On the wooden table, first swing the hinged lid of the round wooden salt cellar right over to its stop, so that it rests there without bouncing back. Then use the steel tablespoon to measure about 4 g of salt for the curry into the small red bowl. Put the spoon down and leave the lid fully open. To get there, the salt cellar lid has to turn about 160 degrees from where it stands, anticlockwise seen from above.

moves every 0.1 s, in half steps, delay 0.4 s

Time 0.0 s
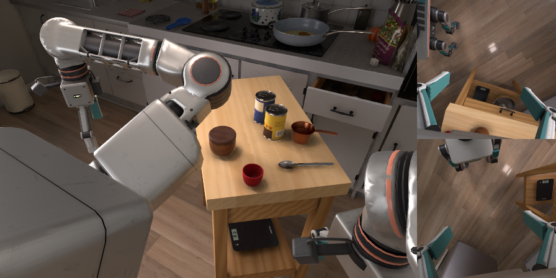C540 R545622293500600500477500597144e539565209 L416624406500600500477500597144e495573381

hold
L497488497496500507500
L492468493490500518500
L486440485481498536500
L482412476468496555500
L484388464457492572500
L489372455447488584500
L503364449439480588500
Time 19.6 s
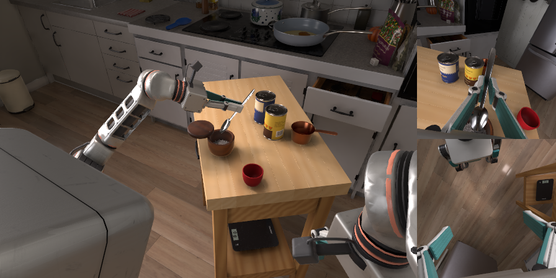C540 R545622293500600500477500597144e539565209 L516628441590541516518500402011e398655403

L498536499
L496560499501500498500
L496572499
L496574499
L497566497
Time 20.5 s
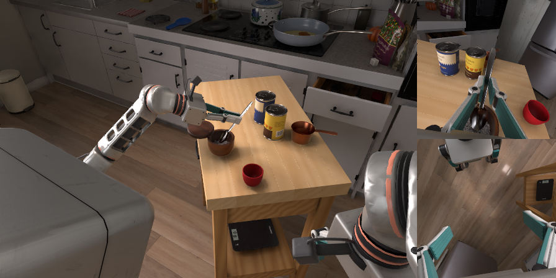C540 R545623293500600500477500597144e539565209 L515640441590540517518500402011e396662397

L502520501493500536500
L500522500493500542500
L502518501493500544500
L506512500492500546500
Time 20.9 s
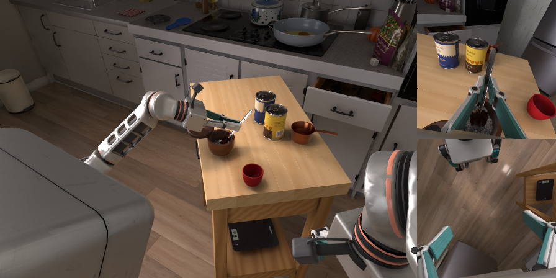C540 R545622293500600500477500597144e539565209 L515646441588544516518500402011e395664396

L512504502492500546500
L518498503492500546500
L526492504494500546500
L530488505495498544500
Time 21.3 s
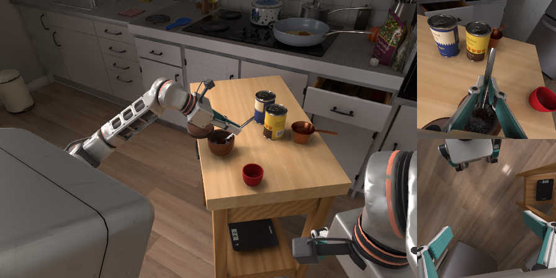C540 R545623293500600500477500597144e539565209 L515650441578562514518500402011e396650404

L534486504495498544500
L532488506493498544500
L528490504493500544500
L524492503494500540500
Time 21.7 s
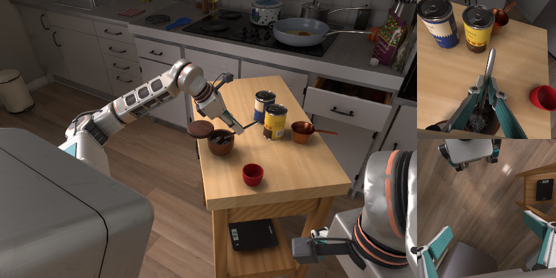C540 R545622293500600500477500597144e539565209 L517650442559580510517500402011e405631414

L518492502497500530500
L512496502497500522500
hold
hold
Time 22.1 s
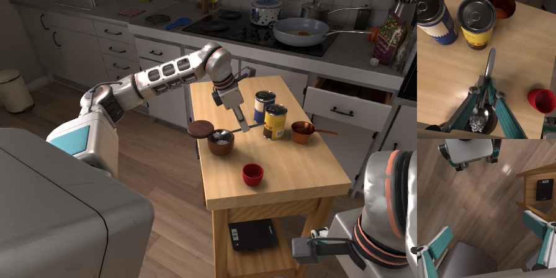C540 R545622293500600500477500597144e539565209 L523648443536593506518500402011e420610419

hold
L500498500
hold
hold
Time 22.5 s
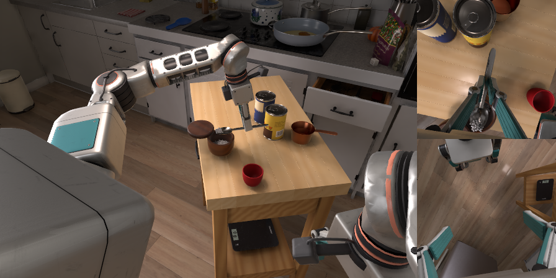C540 R545622293500600500477500597144e539565209 L525648443521598504518500402011e431599419

L507498490
L516498476500502500500
L531498455
L542500440500504500500
L550500426501506498500
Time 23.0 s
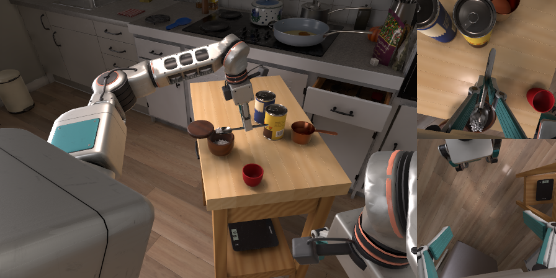C540 R545622293500600500477500597144e539565209 L525647443521598504518500402011e431599419

L555500418
L559498411499506496500
L559498410499506496500e547480491
L559500410499506497500e547480490
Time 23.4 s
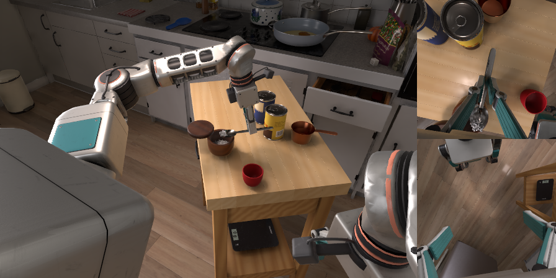C540 R545622293500600500477500597144e539565209 L529647437521598504517500401011e434597418

L559500411499506497500e550482488
L555498418499506497500e550480486
L548498425e546486487
L539500441499504497500e537488488
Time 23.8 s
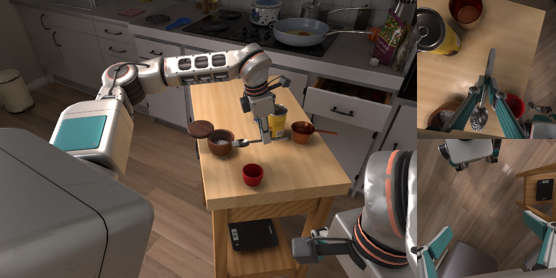C540 R545622293500600500477500597144e539565209 L539647424523597504514501401011e441593417

L528500456
L516500476
hold
hold
